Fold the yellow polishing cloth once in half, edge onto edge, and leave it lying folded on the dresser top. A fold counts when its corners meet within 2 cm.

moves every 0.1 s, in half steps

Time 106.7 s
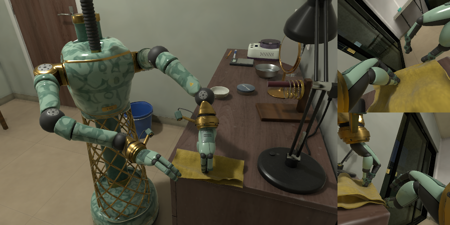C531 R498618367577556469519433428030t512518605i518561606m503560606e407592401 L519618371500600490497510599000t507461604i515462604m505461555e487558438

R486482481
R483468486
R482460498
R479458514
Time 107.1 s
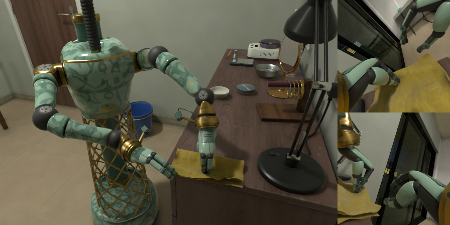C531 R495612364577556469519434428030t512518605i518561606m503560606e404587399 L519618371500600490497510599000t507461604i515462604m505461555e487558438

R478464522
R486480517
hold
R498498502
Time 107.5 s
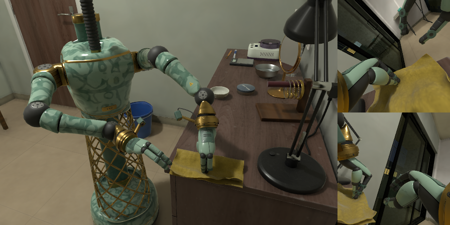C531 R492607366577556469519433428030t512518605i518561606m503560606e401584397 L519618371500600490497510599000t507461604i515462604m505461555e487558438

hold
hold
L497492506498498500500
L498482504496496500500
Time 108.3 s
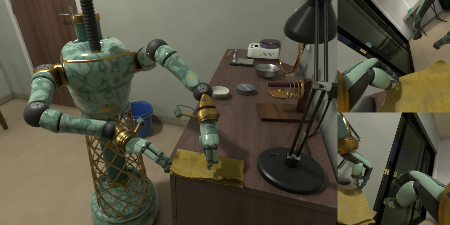C531 R492607366577556469519433428030t512518605i518561606m503560606e400584397 L522611368505597476487524596000t511469604i514452605m505463558e487553440

L531482487472480493500t504511500m500500503
L536488483472480493500m500500502
L538496483472480493500m500500502
L535502485472480493500
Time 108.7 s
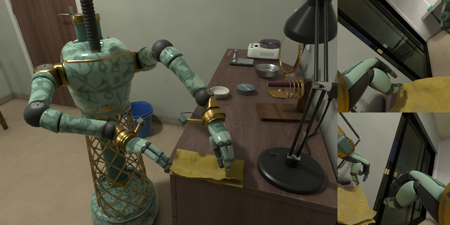C531 R492607366577556469519434428030t512518605i518561606m503560606e400584397 L531609364514590458475544586010t513476604i513445605m505463561e490554441

L531506489474482494500m500500501
L527506488474484494500
L523506492476484494500
L515508493482488494500
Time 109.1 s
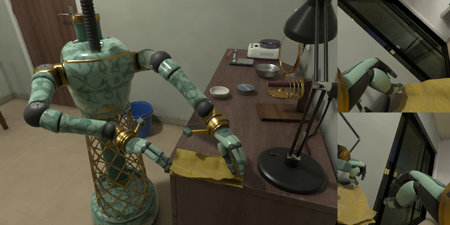C531 R492607366577556469519434428030t512518605i518561606m503560606e400584397 L538611361524581446468559574010t513477604i513445605m505463562e489562438

L505512490490494497500m500500501
L499518488
L495520488
L491518489
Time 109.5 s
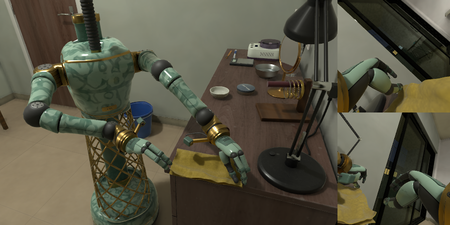C531 R492607366577556469519433428030t512518605i518561606m503560606e400584397 L538615357526579444467561572010t513477604i513444605m505463562e489569436

L492516495
L494514499
L494512503
L495510506
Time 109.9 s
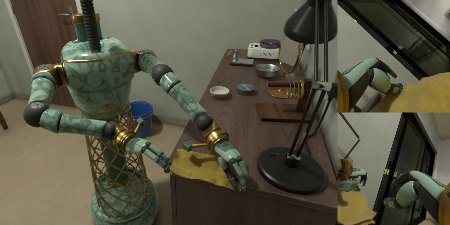C531 R492607366577556469519433428030t512518605i518561606m503560606e400584397 L538618356526579444467562572010t513477604i513444605m505463563e490573436

hold
hold
L498496504
L496490504t499502501
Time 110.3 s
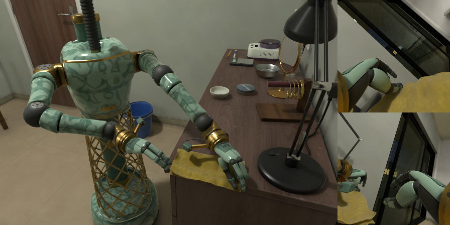C531 R492607366577556469519433428030t512518605i518561606m503560606e400584397 L538618356526579444467561572009t513476604i513444605m505463563e490573436

L495478508t499503501
L493470509t500501500
L486464517
L484462525
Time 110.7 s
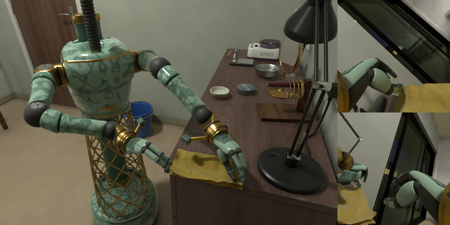C531 R492607366577556469519433428030t512518605i518561606m503560606e400584397 L537611358526579444467562571011t513477604i513444605m505463563e488567436

L488476519
hold
hold
hold
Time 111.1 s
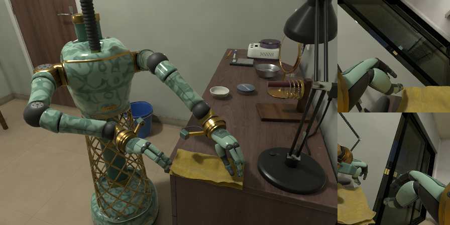C531 R492607366577556469519434428030t512518605i518561606m503560606e400584397 L536610359526579444467561572011t513477604i513444605m505463563e486563437

R500500504 L491494509510500503500t500497500i500503500
R502500504 L482492516519502508500t500496499i500504499m500500499
R505502507 L474492522525506510500t500497500i500502500m500501500
R509504509 L467496527531506511500t500497499i500503499
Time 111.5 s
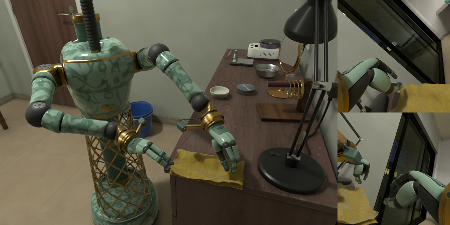C531 R494608367577556469519433428030t512518605i518561606m503560606e402584397 L532609363519588457465548581006t513474604i513447605m505464562e487556439

R509504509 L467500527531506511500t500500501i500500501
R509506509 L468502525527506511500t500497499i500503499m500500499
R511508509 L470498523523506508500t500502500i500499500m500499500
R511510509 L467502527527506511500t500501500i500499500
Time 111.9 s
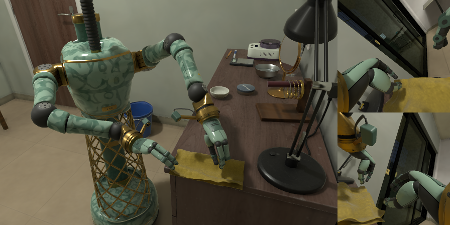C531 R497609369577556469519433428030t512518605i518561606m503560606e404585399 L526609368511596475465528590005t513473604i513448605m505463562e501551449

R507514507 L463512529533508513500
R502518504 L464522525533510513500
R496518502 L468528521527508511500
R496518502 L476530516515504507500
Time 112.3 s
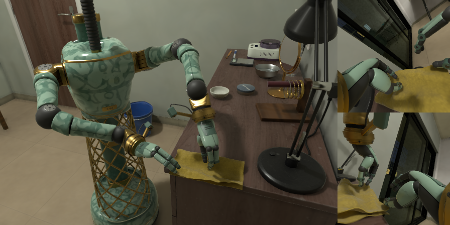C531 R497613369577556469519434428030t512518605i518561606m503560606e406588400 L520614373502600496469504595006t513474604i513447605m505463562e506556451

R498514502 L485528511
R498510502 L491522507
R496508502 L493516505
hold
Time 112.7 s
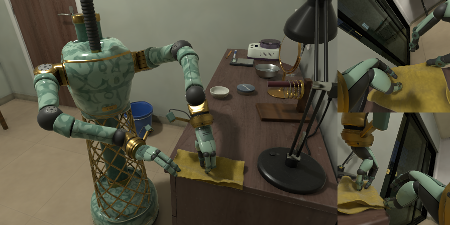C531 R498616369577556469519433428030t512518605i518561606m503560606e407590400 L519619374501600497469503595006t513474604i513447605m505463562e506557450

hold
Lt500497499i500503499
R498498502 Lt501492498i501508498m500500497
Lt501488496i502512496
L496502502t501490497
